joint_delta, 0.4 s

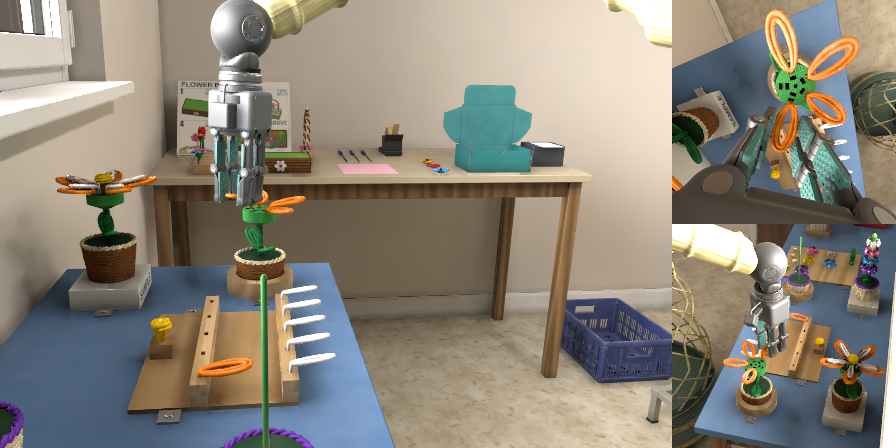R joints 127 43 38 102 116 59 152, 758 -285 176, 3 6 -100, -93 38 0, 29. Torso joints 628. Camera 516 585 377, 10 -96 -27, -99 -11 2

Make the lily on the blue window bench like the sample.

R500486490499492503524485
